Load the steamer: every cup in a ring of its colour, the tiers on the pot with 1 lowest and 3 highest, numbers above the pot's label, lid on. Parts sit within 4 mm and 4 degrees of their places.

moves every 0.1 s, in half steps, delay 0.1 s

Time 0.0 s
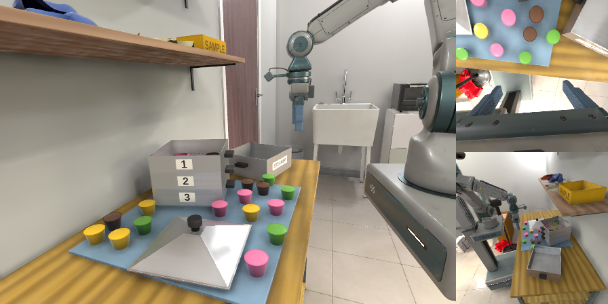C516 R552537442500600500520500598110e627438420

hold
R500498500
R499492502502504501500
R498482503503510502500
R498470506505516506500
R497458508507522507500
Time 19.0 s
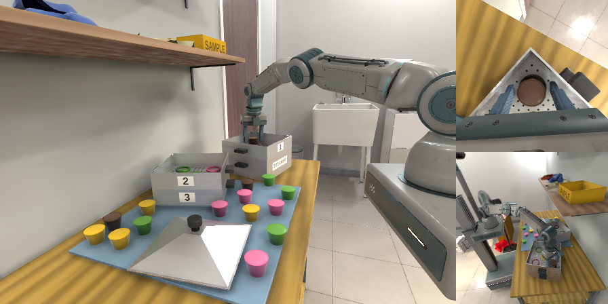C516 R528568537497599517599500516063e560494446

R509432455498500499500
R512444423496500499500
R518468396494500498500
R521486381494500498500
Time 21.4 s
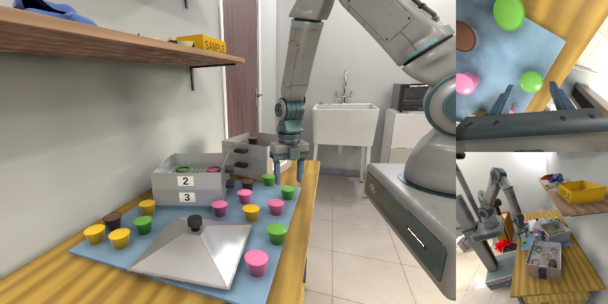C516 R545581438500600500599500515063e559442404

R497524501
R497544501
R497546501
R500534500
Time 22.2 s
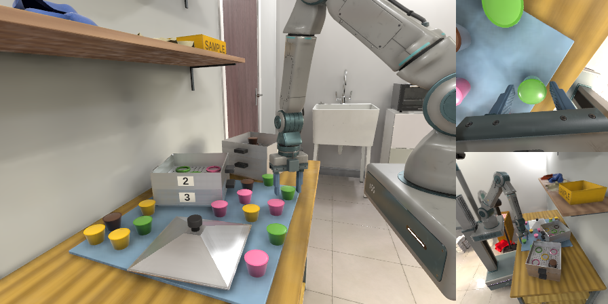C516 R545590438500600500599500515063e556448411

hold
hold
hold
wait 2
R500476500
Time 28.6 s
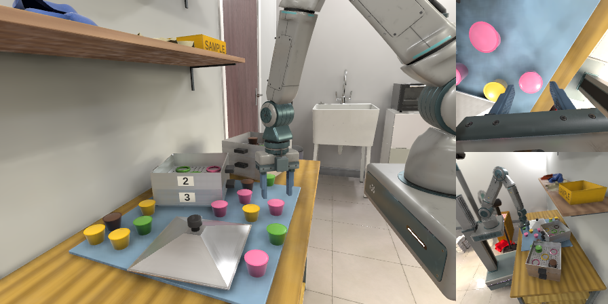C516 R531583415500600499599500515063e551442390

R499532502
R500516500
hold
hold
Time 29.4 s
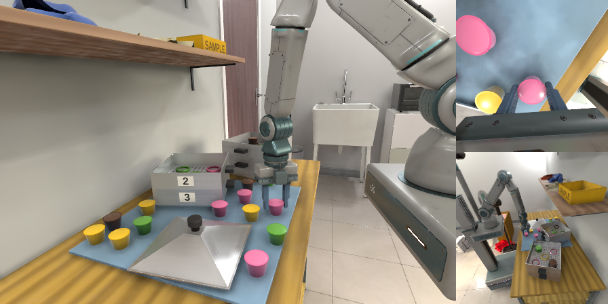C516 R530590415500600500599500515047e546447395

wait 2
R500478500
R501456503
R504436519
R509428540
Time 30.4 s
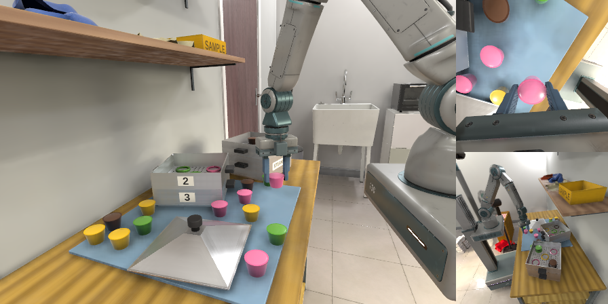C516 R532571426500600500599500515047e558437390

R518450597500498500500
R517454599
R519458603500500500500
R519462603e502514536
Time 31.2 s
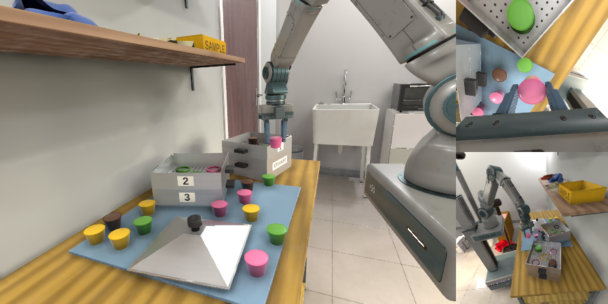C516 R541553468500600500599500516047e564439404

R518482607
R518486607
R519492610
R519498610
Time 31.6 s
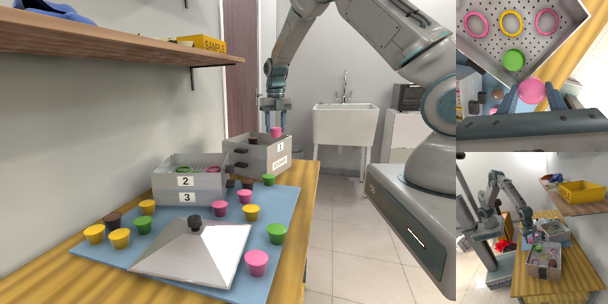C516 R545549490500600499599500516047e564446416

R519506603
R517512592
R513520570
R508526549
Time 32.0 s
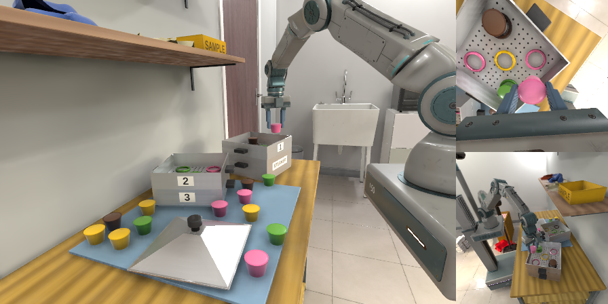C516 R549550512500600499599500516047e565459431

R505518525502500501500
hold
hold
hold
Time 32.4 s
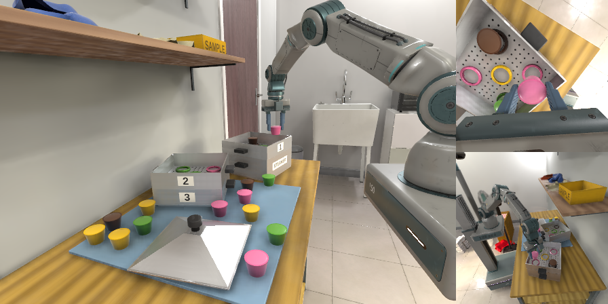C516 R551553518500600500599500516047e566465437

R502526501
R502554501
R502570501
R499564502
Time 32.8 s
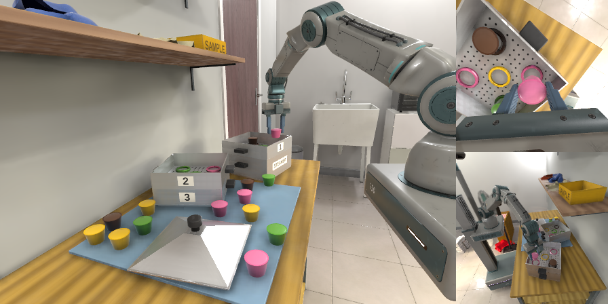C516 R551558518500600500599500516047e566467438

R500546500
R501526498500500500516
R500508500
hold
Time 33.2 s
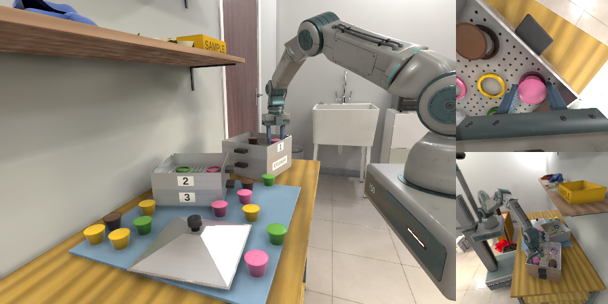C516 R551569519500600500599500516056e565472440

hold
hold
hold
R501478498
R498456496
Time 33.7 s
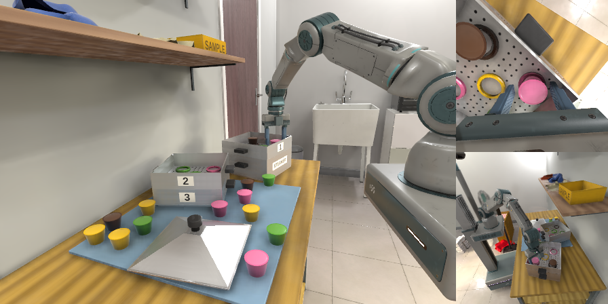C516 R551569519500600500599500516063e565472440

R490440479502494501500
R481444458502486501500
R467456431504478501500
R458472410504472501500
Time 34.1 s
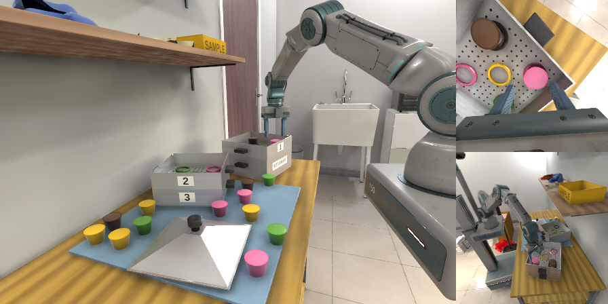C516 R549559514499600501598501520063e565464435

R451482398504468501500
R452486397503468502500
R451490398503468502500
R451494398503468502500
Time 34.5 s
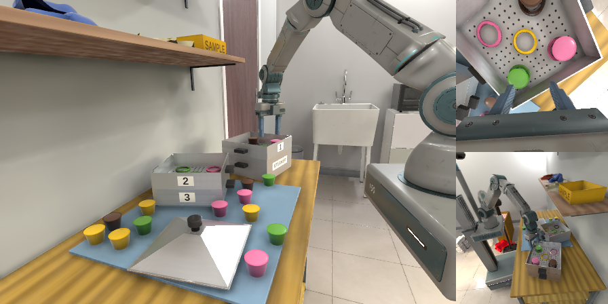C516 R539554495498600504591500541063e563450421

R450502397505468503500
R452508397505468503500
R454516398503468502500
R453522399503468502500
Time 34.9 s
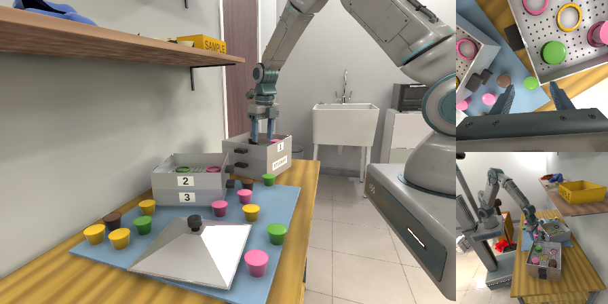C516 R529554474495600507580500561063e563441408

R452532401502468504500
R454540405502468504500
R458552410502468504500
R459562416504468505500
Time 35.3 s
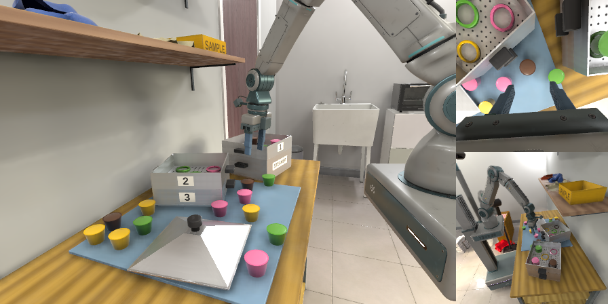C516 R519560454491599508564500577063e561439401

R465568425503468507500
R470568438501470506500
R479562456501474503500
R487550474501480503500
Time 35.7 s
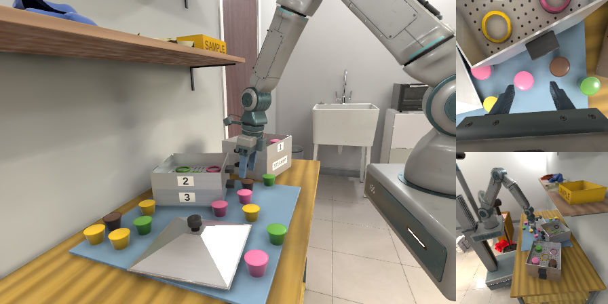C516 R511574438486599507544500590063e556443401

R495528487
R499510497
hold
hold
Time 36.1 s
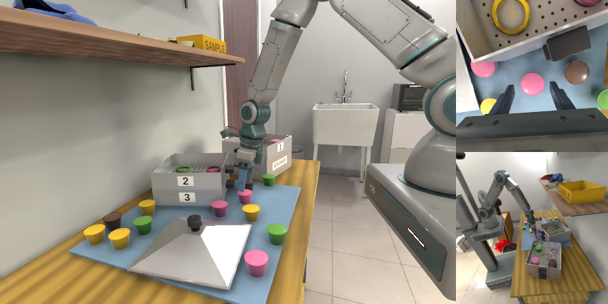C516 R509581434484599506536500593063e553447404

R499524502
R497544501500498500500
R497548501
R499534502
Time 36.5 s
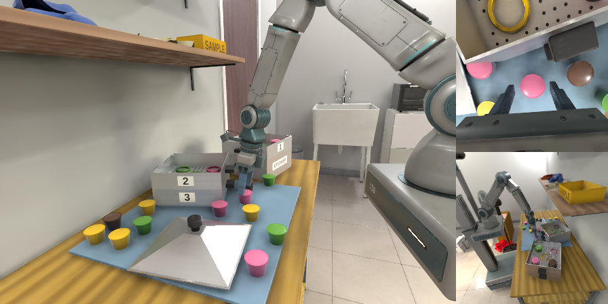C516 R509585435484599506536500593063e551450407

hold
R500506500
hold
R501500498500500500482
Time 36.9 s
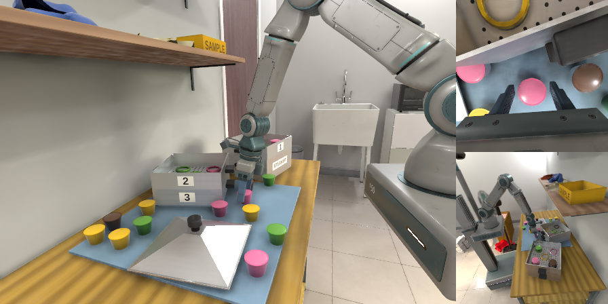C516 R508590435484599506536500593063e549453409

hold
hold
hold
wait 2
R500478500
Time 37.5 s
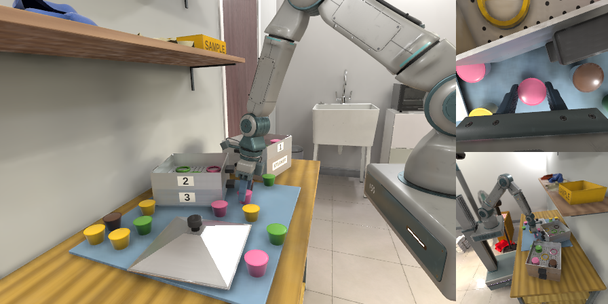C516 R509590435484599506536500593047e549453409

R501456506
R507440525502498501500
R519436547500496500500
R523434569500492500500
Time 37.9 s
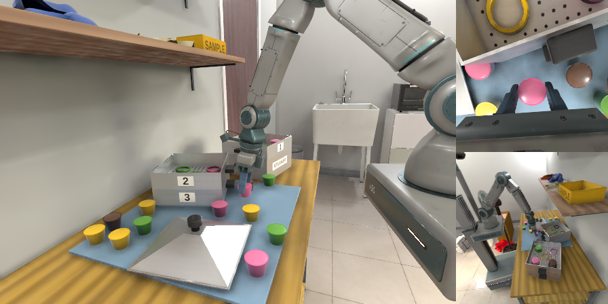C516 R509583436484598506535500594047e553448407

R521434582500488500500e548476519
R516436589500488500500
R514436592500488500500
R511440593500488500500
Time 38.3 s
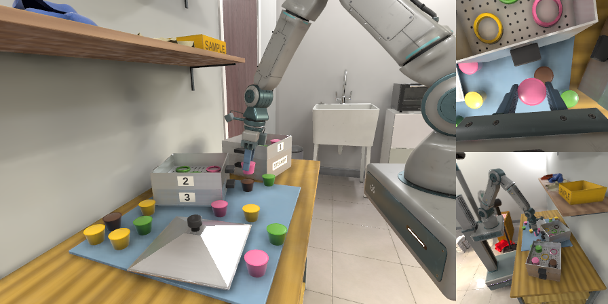C516 R514569452483598505528500596047e563443410

R507442595500488500500
R503446597500488500500
R499450599500488500500
R496456601500488500500
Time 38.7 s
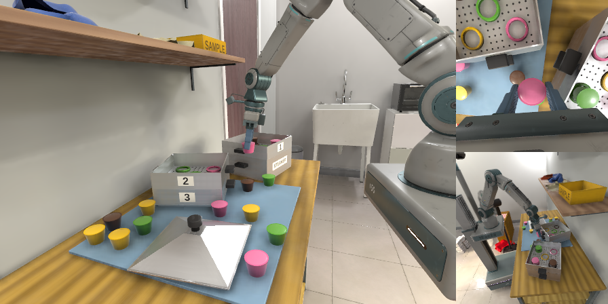C516 R516557472483599503520500598047e569444417

R490462602500488500500
R486470605502488501500
R482480607502488501500
R477498601502488501500
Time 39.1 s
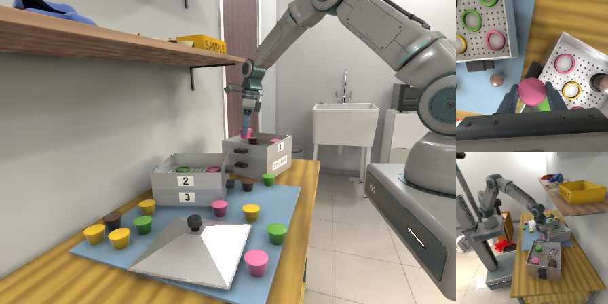C516 R515549493483599502511500599047e569452427

R475514589500490500500
R477526565500492500500
R483530542502494501500
R491520520
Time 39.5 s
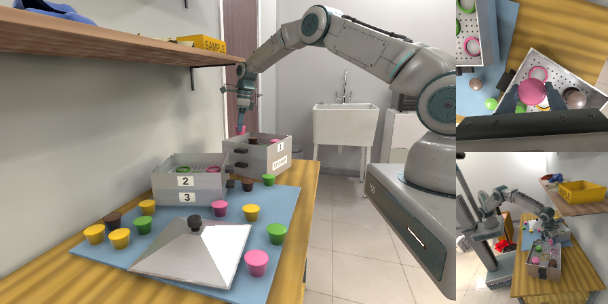C516 R511551511483599500504501600047e565470439

R495506507502498501500
hold
hold
R499526502
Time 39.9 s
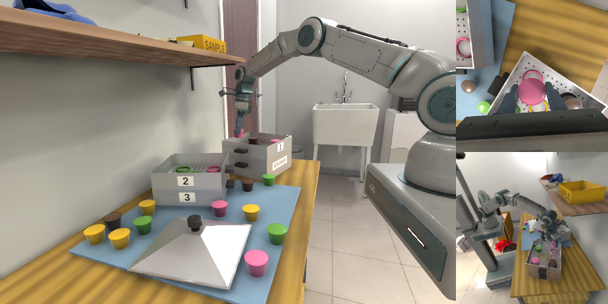C516 R509553514483599500502500600047e564474441

R499554502
R499572502
R500564500
R501546498
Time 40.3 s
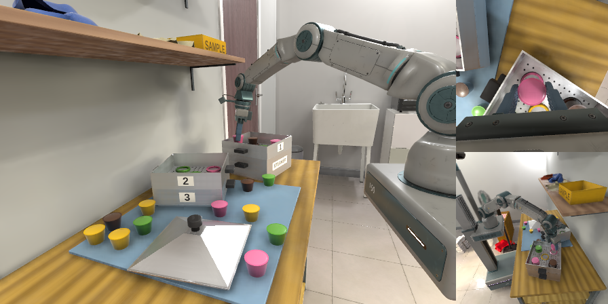C516 R509562514483599500502500600047e563478442

R500526500500500500516
hold
hold
hold
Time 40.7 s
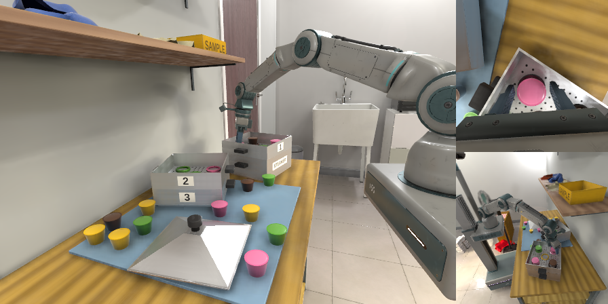C516 R509569514483599500502500600063e563481444

hold
hold
R500480500
R502456497
R501436484500502500500
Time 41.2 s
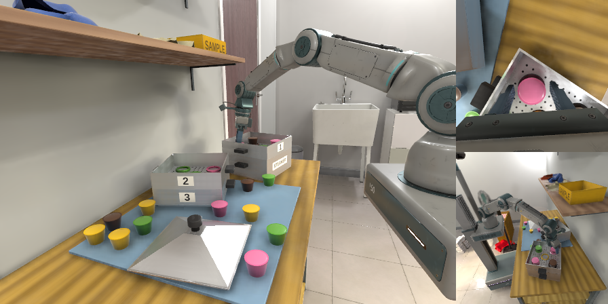C516 R509566514483599500502500600063e563481443

R502434465501504498500
R502452433499506497500
R504476406499506494500
R506494390499506494500
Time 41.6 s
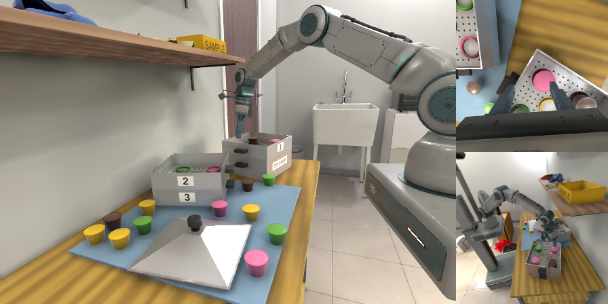C516 R509555504484599501505500600063e564468437

R504502389499506494500
R506508390499508494500
R506514390499508494500
R504518389499508494500
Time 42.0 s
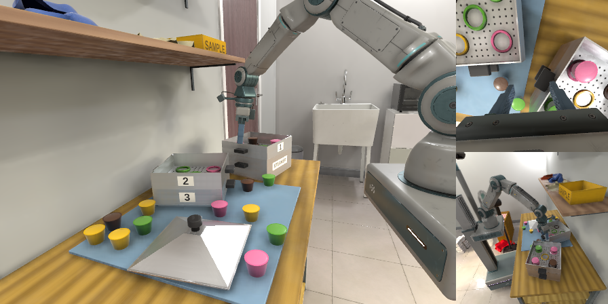C516 R510556482488599502510500599063e564453424

R506520390499506494500
R505522391499506494500
R506524392499506494500
R505526391499508494500
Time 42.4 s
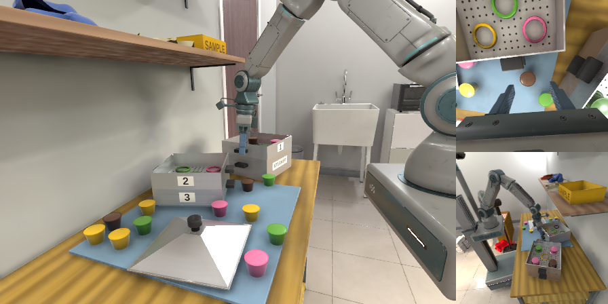C516 R511561459491600502515500599063e562444412

R505528391499508494500
R505530394499508494500
R505532394499506494500
R507538395498506496500
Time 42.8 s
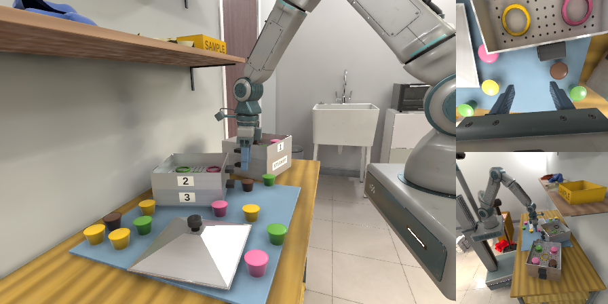C516 R511567437495600502521499598063e559441402

R506540397498508496500
R504542406499508494500
R505542416499506494500
R503542436498506496500
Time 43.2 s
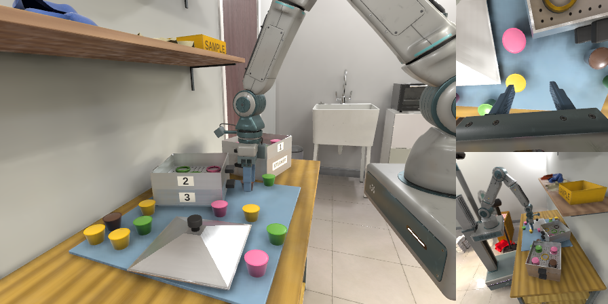C516 R512575416498600501525499597063e553441393

R502536458
R500522478498502499500
R501508491
hold
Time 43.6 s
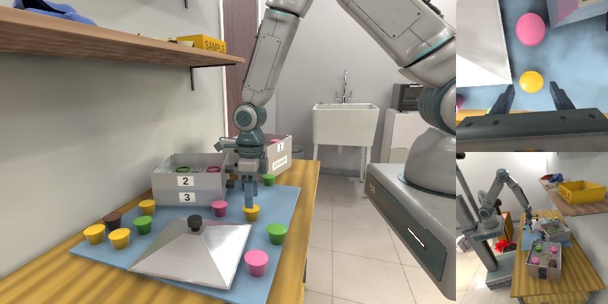C516 R512581408499600500528500596063e548444389

hold
R497522501
R496544499499500497500
R497548501
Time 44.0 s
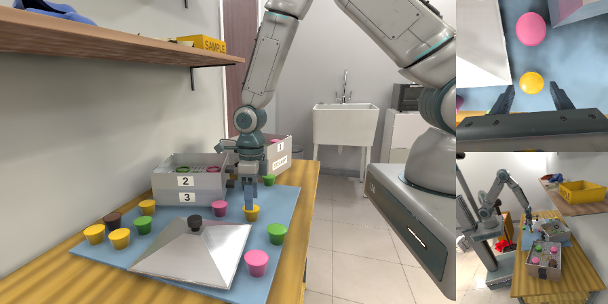C516 R512584408500600500528500596063e547445389

R497534501
R500516500
R500506500
hold
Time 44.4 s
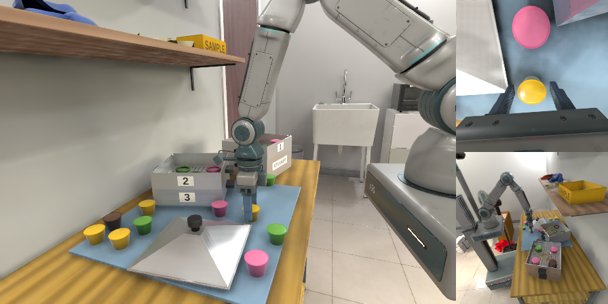C516 R511590408501600500528500596063e541451391

R502500501500498500483
hold
R500500500500500500500
R500500500500502500497
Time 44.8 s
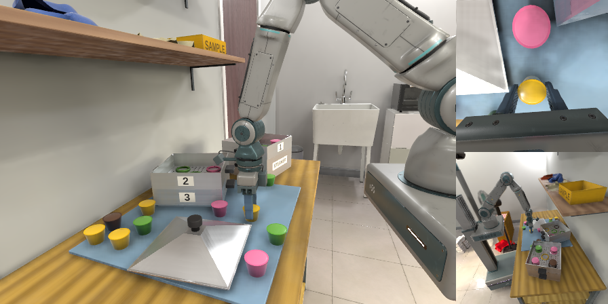C516 R511590408501600500527500596047e541451392

hold
hold
R500478500500500500496
R501456503500498500508
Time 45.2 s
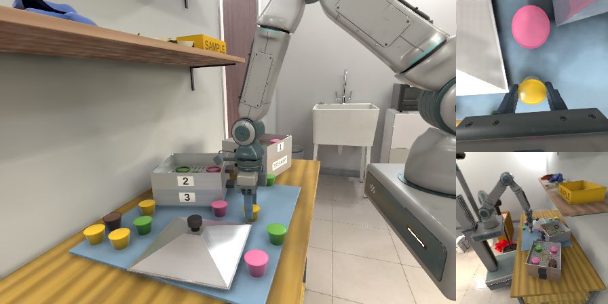C516 R511590408501600500528500596047e541451392

R505440528
R509440557500500500500
R512442584
R515444595
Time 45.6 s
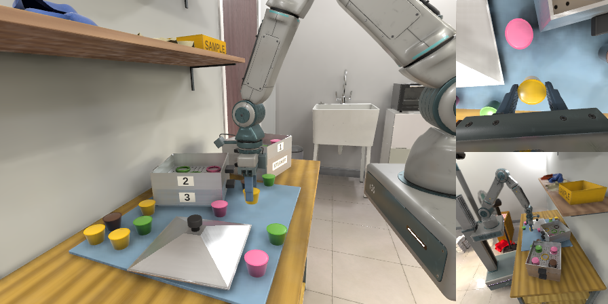C516 R513578416500600500527500596047e549444392

R515446598
R514448600
R516450601
R517450602
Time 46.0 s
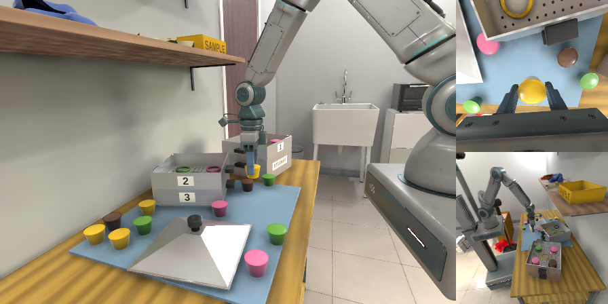C516 R516567436501600500527500596047e557441399

R516452603
R516456603
R516460603
R517462606
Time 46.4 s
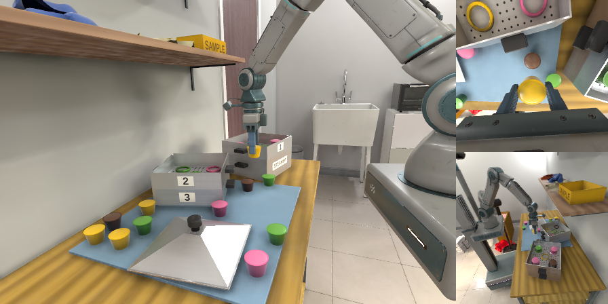C516 R520558457501600500527500596047e563441406

R515464608
R515468608
R515474608
R517478609
